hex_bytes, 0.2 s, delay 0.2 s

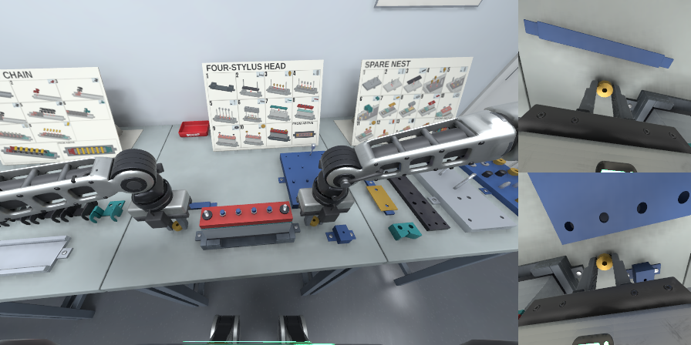R 149 434 217, 1 100 0, 100 -1 9, 26. L -215 429 202, 0 100 0, 100 0 9, 26. Base. Head 0 48. Camera 1309, 0 74 67, 100 0 0

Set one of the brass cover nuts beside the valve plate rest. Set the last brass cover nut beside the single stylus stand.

800800800800800800FFE806801800800800800FFF800800800800800
